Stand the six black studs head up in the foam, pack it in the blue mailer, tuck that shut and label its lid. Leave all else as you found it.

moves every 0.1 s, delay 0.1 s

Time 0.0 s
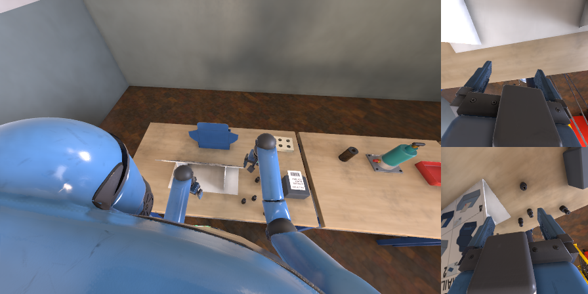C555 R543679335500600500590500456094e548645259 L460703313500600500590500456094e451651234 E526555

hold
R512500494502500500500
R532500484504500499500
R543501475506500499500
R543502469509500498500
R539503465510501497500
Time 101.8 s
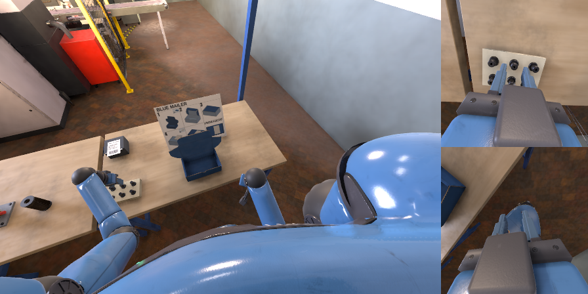C556 R533685312507597524595500470034e557649226 L358701321494597524597500526034e417648250 E483556

L500499498498483497500
L500500498499483497500
L500500498499483498500
L500499497498483498500
L501499497498483497540
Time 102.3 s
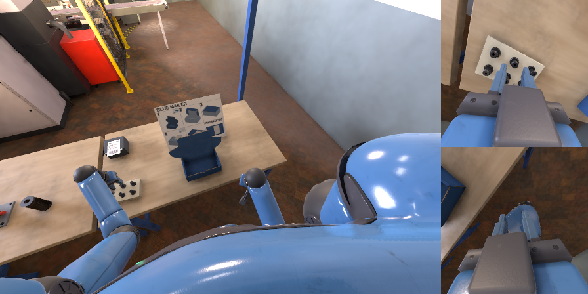C556 R533685312507597524595500470034e557649226 L358701320492598518583496556034e418648251 E483556

L501499498499483497540
L500499498499483498540
L500499498498483498540
L501500498498483497540
L501499497499483497530
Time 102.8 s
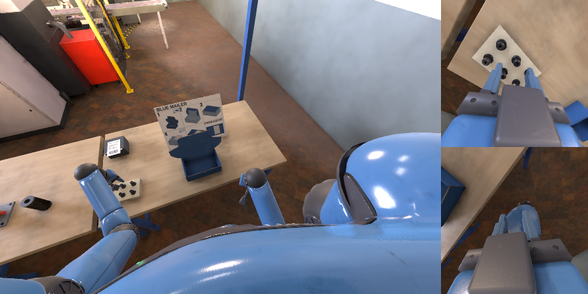C556 R533685312507597524595500470034e557649226 L358700319491599512559495580058e417647252 E483556

L501499497499483497500
L501499498498483497500
L501499498498483498500
L501499498499483498500
L501499498499483497500
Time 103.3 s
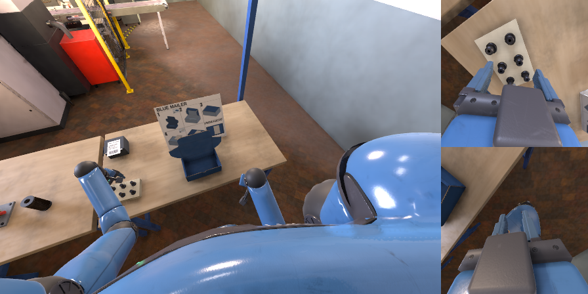C556 R533685312507597524595500470034e557649226 L358700317493600507530495595088e416646254 E483556

L500499498498482497500
L500499498498483498500
L501499498498483498500
L501500498499483497500
L501499498499483497500
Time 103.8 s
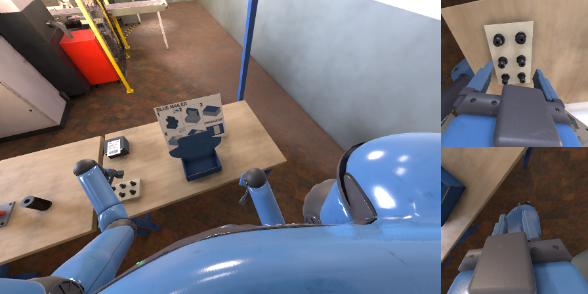C556 R533685312507597524595500470034e557649226 L359700316496600502496498600088e414645256 E483556

L501499498499484498500
L501499499499490499500
hold
L500500500
hold
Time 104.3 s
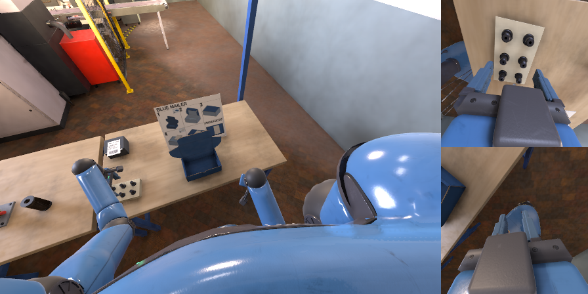C556 R533685312507597524595500470034e557649226 L359699316499600500474500597088e413644257 E483556

L500502499
L501514499
L501527498
L501527499
L500521500
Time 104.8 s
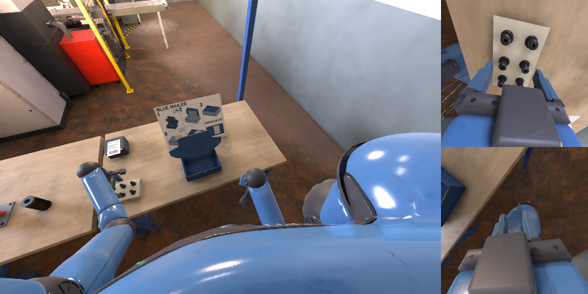C556 R533685312507597524595500470034e557649226 L359707315500600500474500597088e414645256 E483556

L500511500
hold
hold
L500500500500500500495
L500500500
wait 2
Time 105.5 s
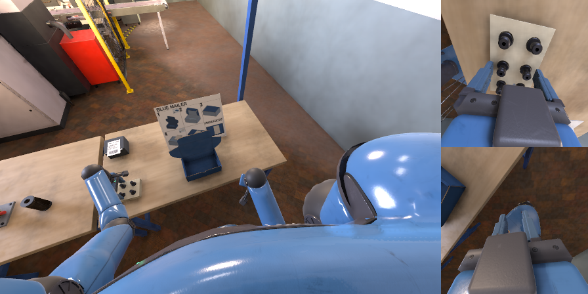C556 R533685312507597524595500470034e557649226 L359712315499600500474500597088e413644257 E483556

L500500500500500500495
L500500500500500500495
L500499500500500500495
L500499500500500500495
L500500500500500500495
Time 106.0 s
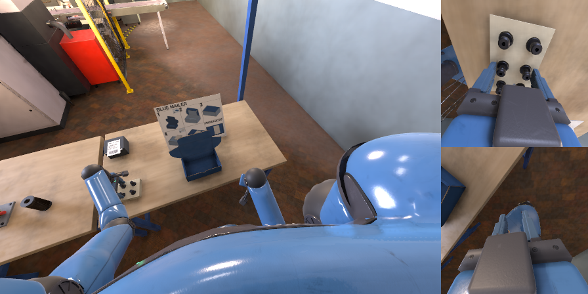C556 R533685312507597524595500470034e557649226 L359712315499600500474500597076e413644257 E483556

L500500500500500500495
L500499500500500500495
L500500500500500500495
L500500499500500500495
hold
